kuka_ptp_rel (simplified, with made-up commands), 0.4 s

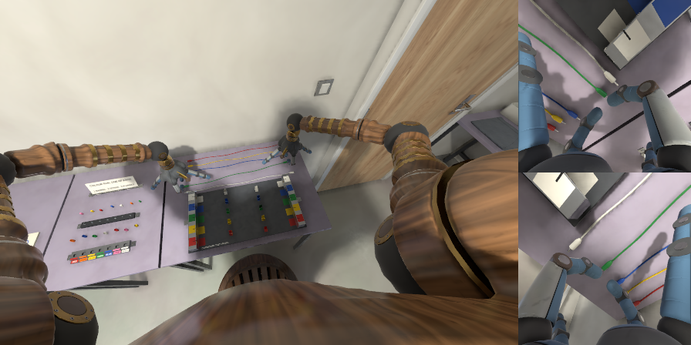R joints 50 71 -111 86 71 -69 39, 689 -311 896, 0 0 -100, 100 6 0, 19, tips 0 -20 163, 145 0 159, 0 19 162, -144 0 159. L joints 45 85 -129 94 -99 52 -125, 645 299 894, 0 0 -100, -100 -2 0, 19, tips 0 20 163, 145 0 159, 0 -19 162, -146 0 157. Torso joints 524. Base. Camera 105 -14 1754, 52 -11 -85, -21 -98 0

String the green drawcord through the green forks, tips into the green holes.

R: PTP_REL {A1 -2.00, A2 -2.56, A3 -1.62, A4 -4.04, A5 -1.50, A6 3.02, A7 -2.67}
R: GRIP(19.7)
L: PTP_REL {A1 -2.21, A2 -3.63, A3 -1.43, A4 -4.33, A5 -1.41, A6 -1.78, A7 -1.75}
L: GRIP(19.7)
